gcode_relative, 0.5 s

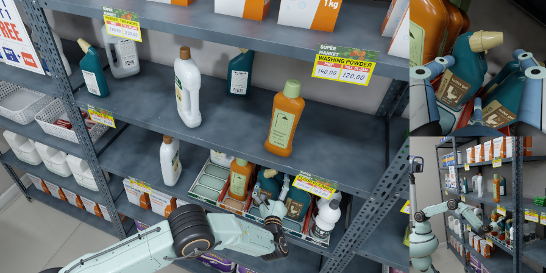R 648 -393 154, 97 25 -7, 25 -97 0, 125, tips 0 -55 146, 66 38 147, -69 40 144. Base. Camera -78 -441 1071, 66 30 -69, 42 -91 0

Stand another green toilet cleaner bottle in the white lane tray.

G91 G1 X-6.2 Y-1.3 Z1.1 A0.0 B0.0 C0.0 S115.4
M100 (thumb) 0.0 -6.9 0.0
M100 (index) -10.1 -6.0 0.1
M100 (middle) 11.3 -7.5 1.1
